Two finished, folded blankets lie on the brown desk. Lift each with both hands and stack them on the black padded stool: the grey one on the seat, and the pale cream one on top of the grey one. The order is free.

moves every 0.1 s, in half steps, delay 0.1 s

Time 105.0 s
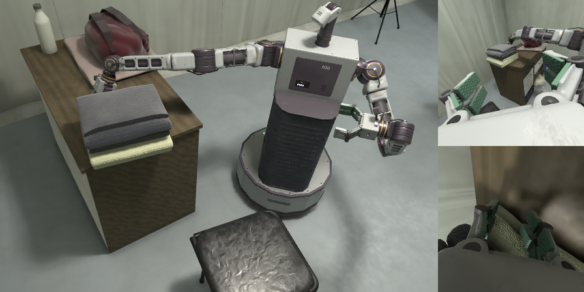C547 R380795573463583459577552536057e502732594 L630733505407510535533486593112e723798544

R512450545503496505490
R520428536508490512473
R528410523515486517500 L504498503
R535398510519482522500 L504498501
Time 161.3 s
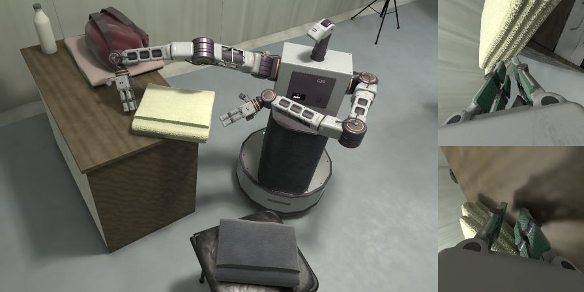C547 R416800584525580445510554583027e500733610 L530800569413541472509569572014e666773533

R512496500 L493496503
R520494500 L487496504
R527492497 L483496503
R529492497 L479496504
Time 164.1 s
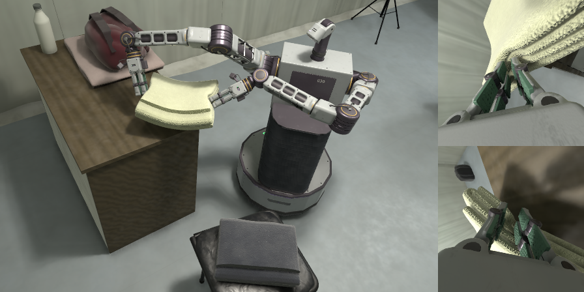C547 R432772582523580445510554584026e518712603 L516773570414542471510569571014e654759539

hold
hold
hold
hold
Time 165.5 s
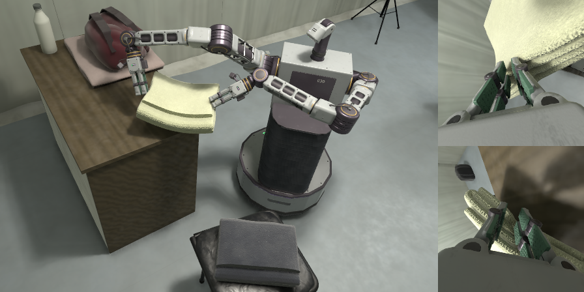C547 R432773582523580445510554583027e518712603 L516773570414542471510569571014e654759540

R502526500 L489522502
R500540500 L489532502
R500548502 L489538504
R500550502 L489540504
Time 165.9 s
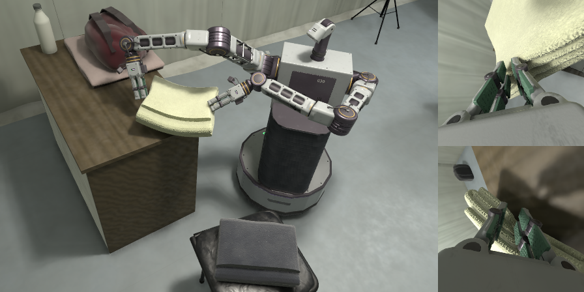C547 R431781582524580445510554583027e516715602 L514781571414542471510569571014e653763540

R500546500 L495538503
R498542502 L504532501
R493534503 L516526501
R485528503 L525522498
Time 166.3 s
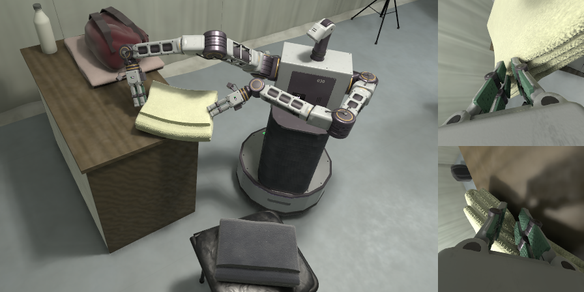C547 R428791583524580445510554583027e512720602 L516789571414541471509569571014e654767539

R479524502 L535518496
R479520504 L543520498e529510483
R483516503e480524509 L543528496e531512483
R487514504e477524514 L540536495
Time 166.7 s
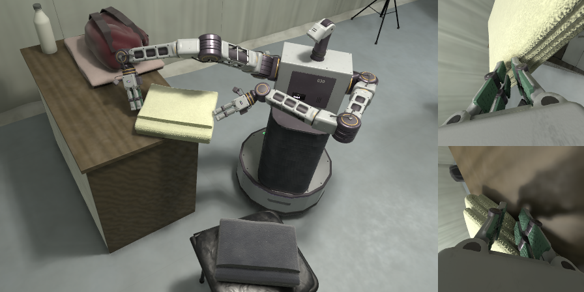C547 R424797583525580445510554583027e507725604 L524794570413541471509569572014e661769535

R491510503 L531544497
R495508503 L518548499
R500500500 L508536499
L506528501
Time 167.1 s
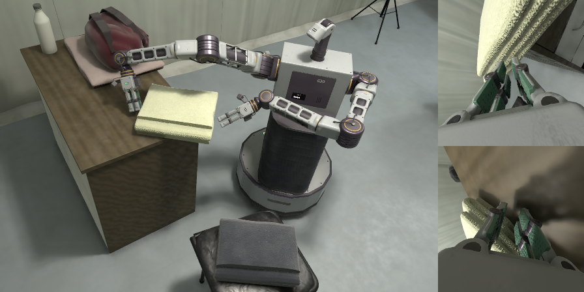C547 R422799583525580445510554583027e505727606 L528803569413541471509569572014e664775534

L504514503
hold
R502496502
hold
R504496501
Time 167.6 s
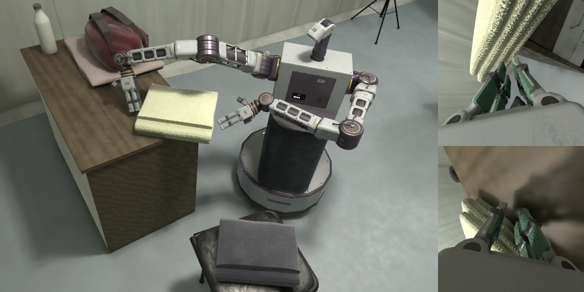C547 R422799583525580445510554583027e505727606 L528805569413541471509569572014e664776534

R512496500 L494496501
R520496500 L487496502
R527496499 L481496505
R529494497 L477496504e478494510
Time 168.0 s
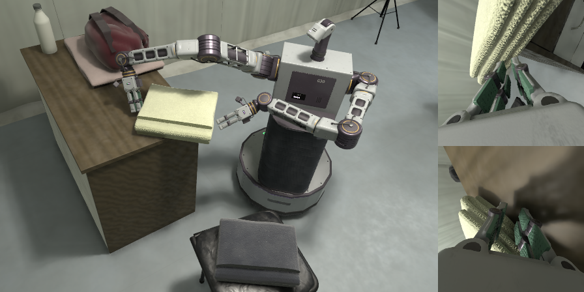C547 R425799583525580445510554583027e508725604 L525805569413541471509569572014e662776535

R533494498 L475496504
R535496498 L477496504
R533496498 L477496504
R529496497 L479494504
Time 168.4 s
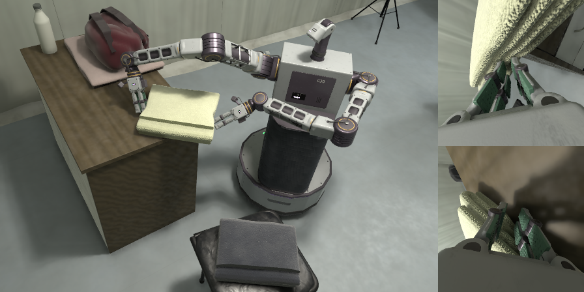C547 R431799583524580445511554583027e512721601 L520806570413541471509569572014e658776537

R525496496 L481494503
R523494496 L483494503
R519490497 L487488504
R514484499 L491480505
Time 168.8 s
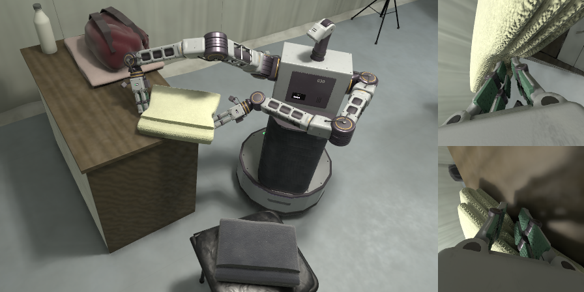C547 R433799582523580445510554583026e514719600 L518805570414541471509569572014e656775538

R511476498 L493472505
R511466498 L493464503
R513456498 L493454503
R513448498 L493446505
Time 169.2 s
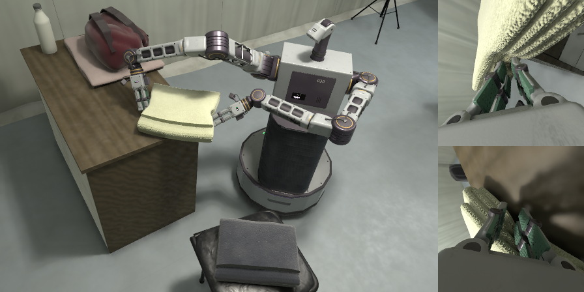C547 R433793582523580445510554583026e516717600 L518799570414541471509569572013e656773538

R511442496 L493440505
R511438496e502496502 L493436505e491466505
R513438498e505488509 L493436503
R513442498 L493438505
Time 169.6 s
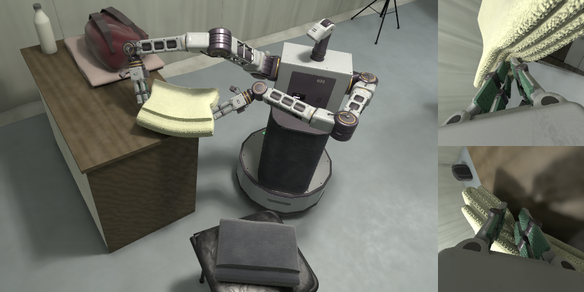C547 R434782582523580445510554584027e518714601 L518788570414542471509569571012e656766538

R511448498 L493446505
R511458498 L493456503
R511466498 L494464501
R511474496 L493472503
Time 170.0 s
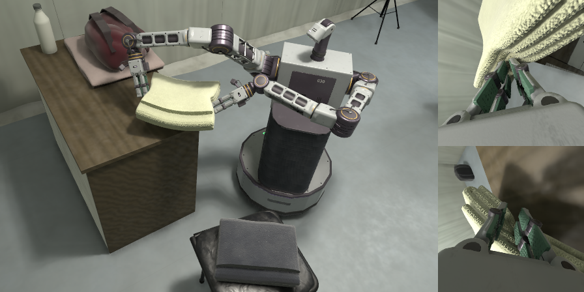C547 R433773582523580445510554583027e520711603 L518779570414542471509569571012e656762538

R511484498
L493490503
hold
hold
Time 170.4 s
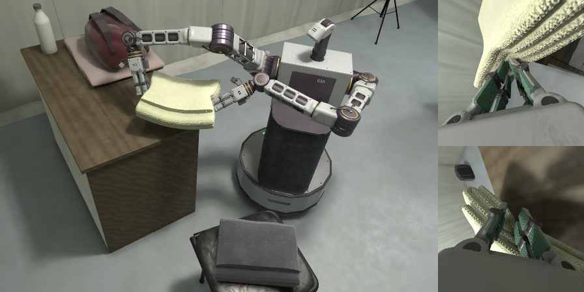C547 R433772582523580445510554584027e520711603 L518778570414542471509569572012e656761538

R513492498
hold
hold
hold
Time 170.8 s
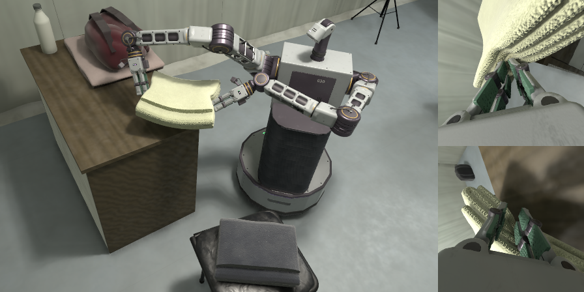C547 R434772582523580445510554584027e520711603 L518778570414541471509569571012e656761538

hold
hold
hold
hold
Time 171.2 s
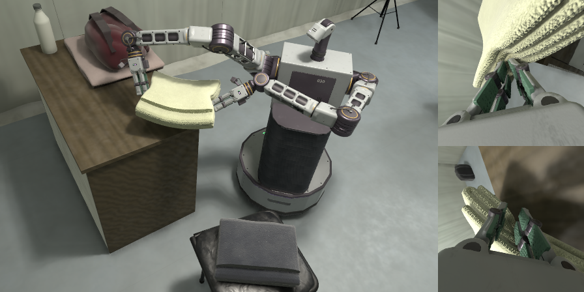C547 R433772582523580445510554584026e520711603 L518778570414541471509569571012e656761538

hold
hold
hold
hold
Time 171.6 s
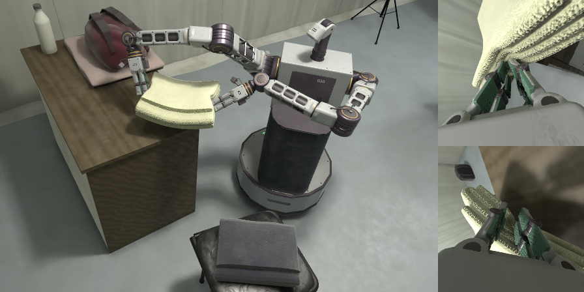C547 R434772582523580445510554584026e520711603 L518778570414541471509569571012e656761538

hold
hold
hold
hold
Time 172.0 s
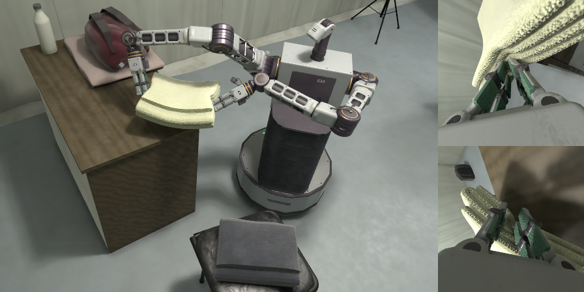C547 R434772582523580445510554583026e520711603 L518778570414541471509569571012e656761538

hold
hold
hold
hold
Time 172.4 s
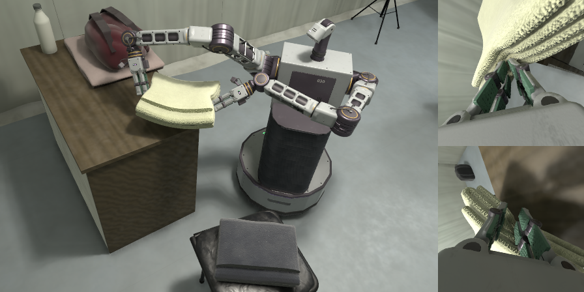C547 R434772582523580445510554583026e520711603 L518778570414541471509569571012e656761538

hold
hold
hold
hold
hold
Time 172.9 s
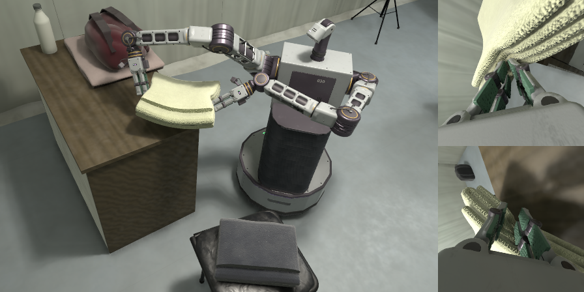C547 R434772582523580445510554583027e520711603 L518778570414541471509569572012e656761538

hold
hold
hold
hold
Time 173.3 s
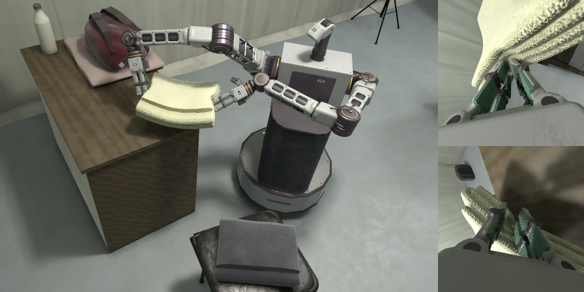C547 R434772582523580445510554583027e520711603 L518778570414541471509569572012e656761538

hold
hold
hold
hold
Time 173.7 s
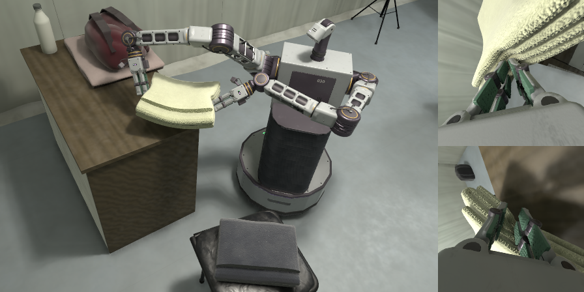C547 R434772582523580445510554583027e520711603 L518778570414541471509569572012e656761538

hold
hold
hold
hold
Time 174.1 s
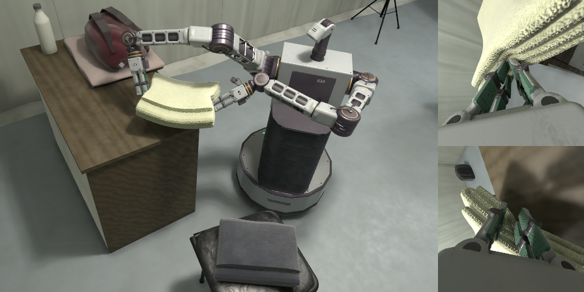C547 R434772582523580445510554583027e520711603 L518778570414541471509569572012e656761538

hold
hold
hold
hold
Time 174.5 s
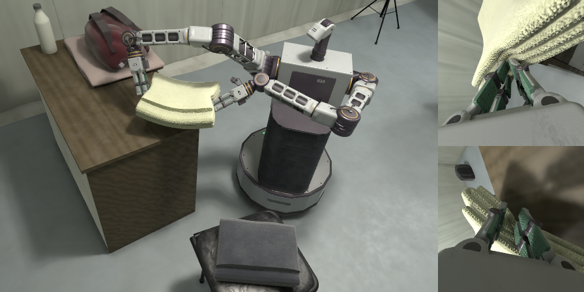C547 R434772582523580445510554583027e520711603 L518778570414542471509569572012e656761538

hold
hold
hold
hold
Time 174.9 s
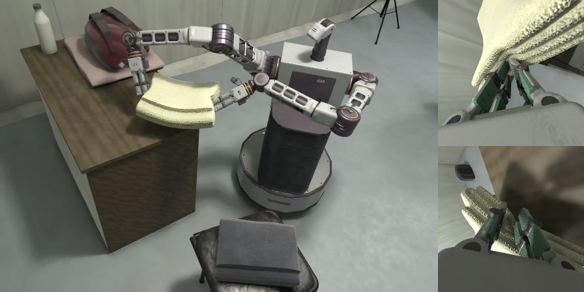C547 R434772582523580445510554583027e520711603 L518778570414542471509569572012e656761538

R511494496 L496492501
R516494491 L499492496
R519494483 L504492489
R525494472 L510492477
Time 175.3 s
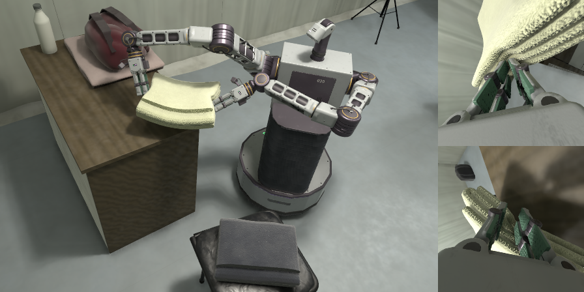C547 R434772581523580445510554583027e521711602 L519778568414542471509569572012e657761537

R531494463 L513492470
R535494451 L520490459
R540494444499496496500 L525490452502498502500
R546494433 L531490442
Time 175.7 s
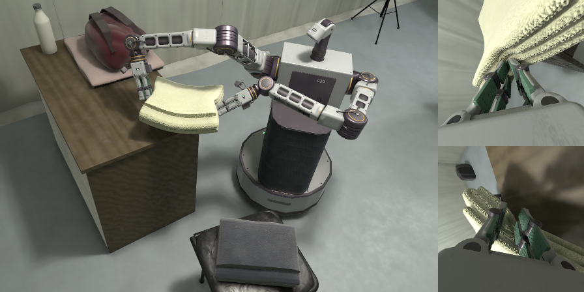C547 R439772571524580445509554583027e526710597 L524778560414541471509569572012e664762534

R550494426 L534492435
R558494415 L540492424
R561494407501498496500 L545490417500498502500
R566494404501496496500 L550488415e566496483
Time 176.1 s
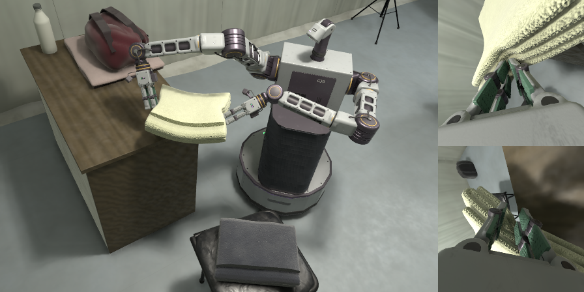C547 R449772554524580446509554584027e535709590 L533777544414541470508569572012e678763529

R565494406 L550490415
R565494406 L550490415
R566492404e537504472 L548490415
R566492404498496498500 L550488413500498502500
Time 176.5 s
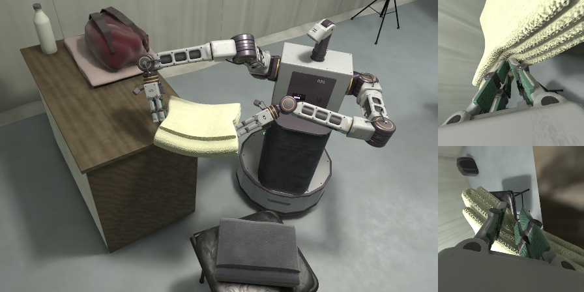C547 R460772535525580446508554584027e544710583 L545777525414541470508569572012e693762526

R567492406 L552488414
R569494407 L552490416
R569496407 L552492416
R569504407 L552498416e542494503
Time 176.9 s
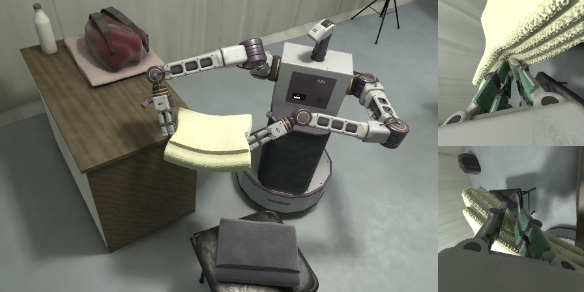C547 R472772515525580446507554584027e553711577 L557776506415542469507569572012e707762526

R569514411 L549508417
R570526413 L549522419
R568534417 L548532425500500502500
R567542419 L548538427
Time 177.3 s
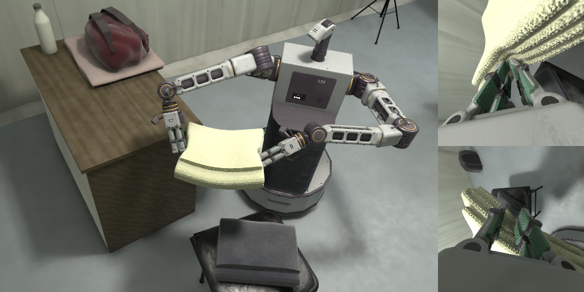C547 R484779497525580446507554584027e560716571 L569782488415541469507569572012e717764527

R567546422 L545542429
R567548422 L545544429
R567548421 L547546429
R567548422 L547544431
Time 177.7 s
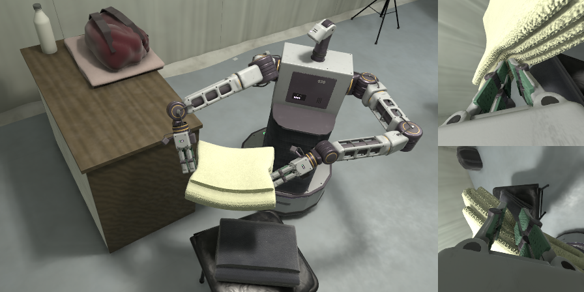C547 R495790481525580446507554584028e564724566 L580793472415542469507569572012e723770529

R569548423 L545544431
R569548423 L545544431
R569548423e502546476 L547546431
R568548425 L547544431
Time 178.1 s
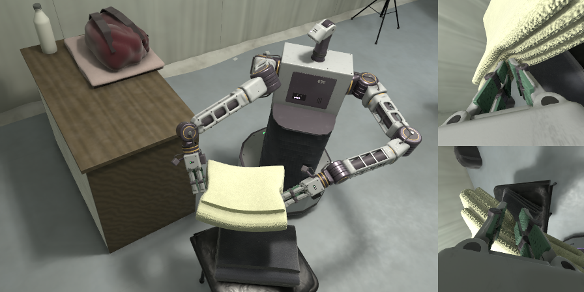C547 R506802466525581446507554584028e567732561 L592803456414541469507569572012e725779530

R570546425 L547544431
R570548427 L544546433
R570550429498500498500 L544550435
R562560436e498580477 L536560444
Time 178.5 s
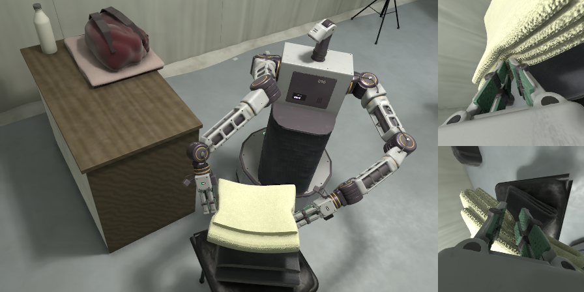C547 R518814450525581447508553584028e567743556 L604814440414541469507569572012e723789531

R555570445e491586480 L531570453
R543578463 L515576470500502500500
R530574479 L502574486
R522566492 L492566499
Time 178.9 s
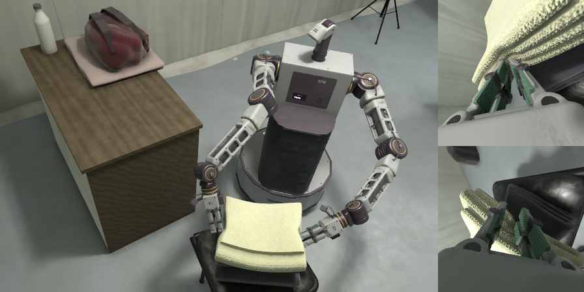C547 R524831442525581447508553584028e566757553 L610831432414542470508569572012e717798532

R517556497e489560496 L489558504
R514546499e489558496 L488546508
R516538499 L486538508
R514526499 L487526506
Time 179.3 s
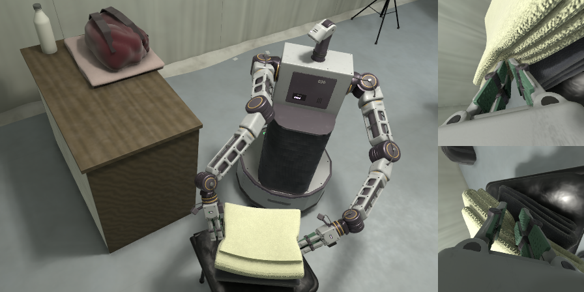C547 R525843442525581446508554584028e565766553 L611843431414541469507569572012e713803534

R514518500 L486520508
R516508499 L486506508
hold
hold
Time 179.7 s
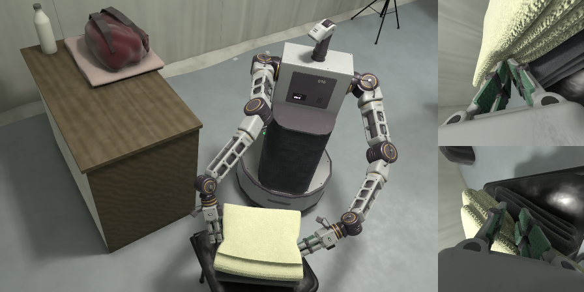C547 R524846442525580446508554584027e564768553 L611846431414541469507569572012e712805534

hold
hold
hold
R512496500498498498507 L493494507500500500506
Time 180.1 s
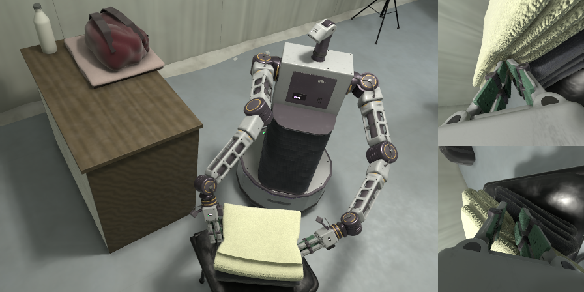C547 R524846442525580446509554584028e564768553 L611846431414541469507569572012e712805534

R506496501 L501494506
R502496500 L507492505
R500496502 L513492504
R493494503 L520494504
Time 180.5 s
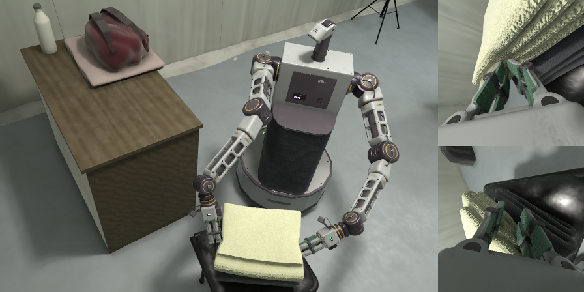C547 R523846442525580446509554584035e562769553 L614846431414541469507569572018e714805535

R487494502 L526494503
R485494503 L528492501
R483494505 L531492499
R479494506 L535492498
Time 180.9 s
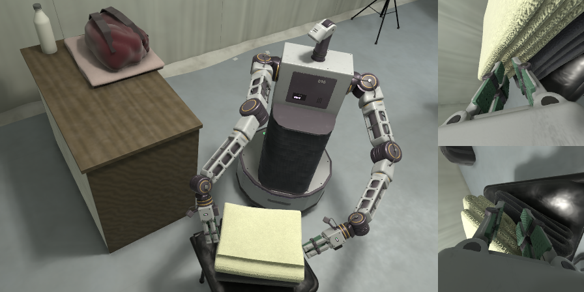C547 R519846442526580446508554584035e559770554 L620846431414541469507569572021e718805536

R479494506 L535496500
R481496505 L531496499
R485492505 L527494499
R491480505 L516480501
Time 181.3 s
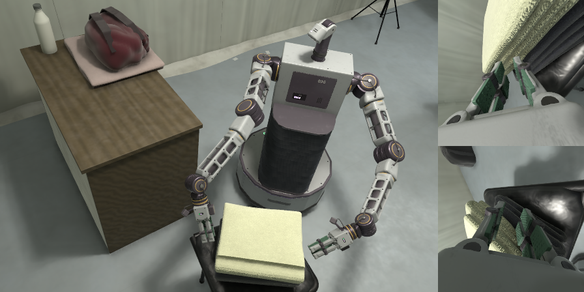C547 R515846442526580446508554584035e554772555 L626845430414541469507569572021e722805537

R495464503 L508466503
R499448504 L504448503
R499436504 L506434501
R497418504 L506418501
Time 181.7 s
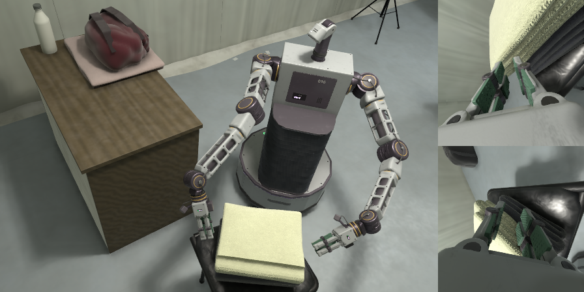C547 R514836442526580445508554583035e556766554 L628836430414541469507569572021e726801536

R497408506500500500540 L506408503498502500540e516458491
R498398510500500500540 L506398509500502502540
R501398518500500500540 L511396516500500500540
R509402530500498500540 L513402529500500500540
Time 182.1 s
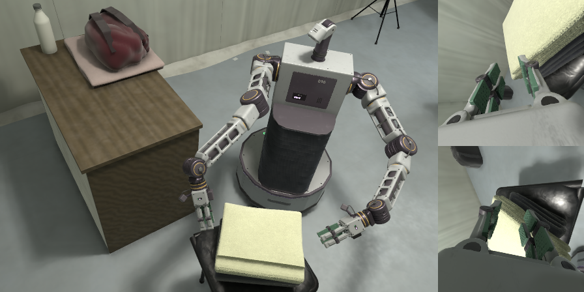C547 R513816444526580445509555583066e560754555 L629816431414541469507569572059e732792535

R513408541500498500540 L515406541500500500540
R518418550500500500527 L519418550500500500535
R519428554 L518428556
R519442552 L517442552
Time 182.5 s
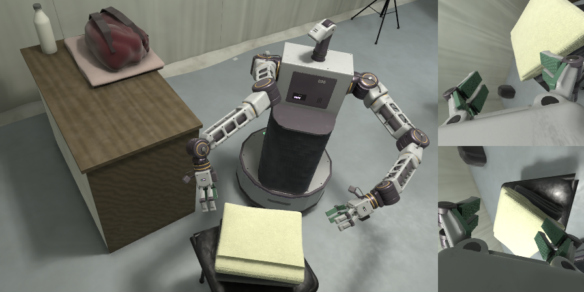C547 R517798454526579445508555583112e572740557 L633798441414541468507569572111e744785539

R514454545e526462513 L512452545
R510466534 L510464534
R508476524 L506474525
R504488513 L504486513
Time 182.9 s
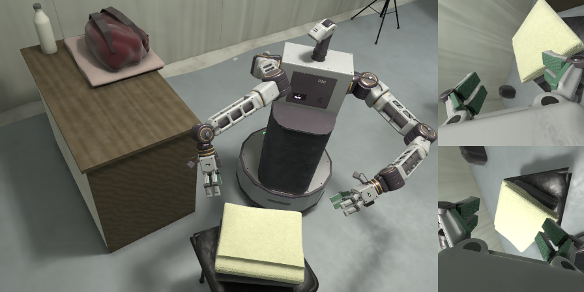C547 R519791461526579445508555583112e579732560 L636791448414541469507569572111e750782542

L499494506
R500496502
hold
hold
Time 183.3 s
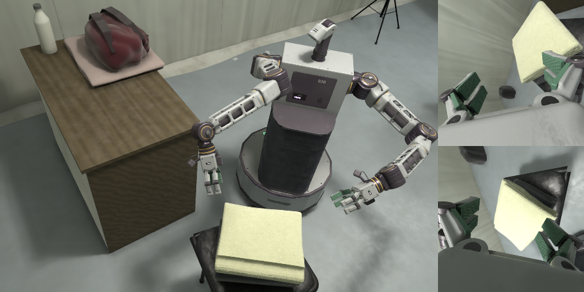C547 R519790462526580445508555583112e579732560 L636790449414541469507569572111e750781542

hold
L498496502
R497498504 L497496504
L497496504
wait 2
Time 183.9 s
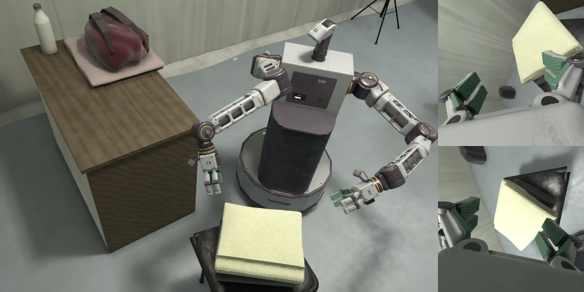C547 R519790462526580445508555583112e579732560 L635790449414541469507569572111e750781542

hold
hold
hold
hold
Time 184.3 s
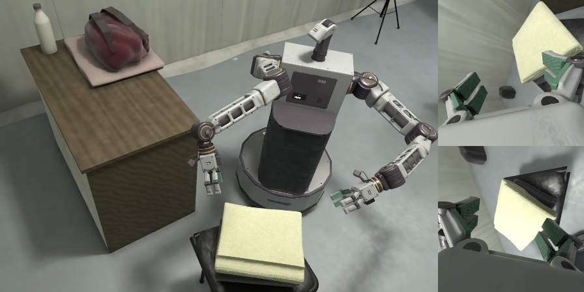C547 R519790462526580445508555583112e579732560 L635790449414541469507569572112e750781542

hold
hold
hold
hold
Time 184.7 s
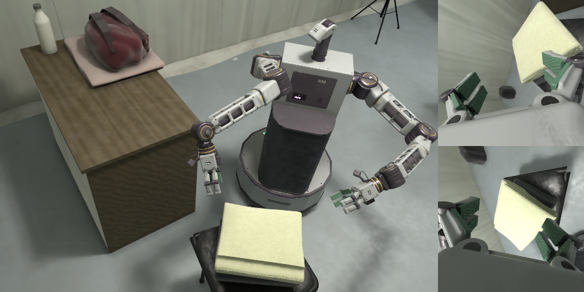C547 R519790462526580445508555583112e579732560 L635790449414541469507569572112e750781542

done
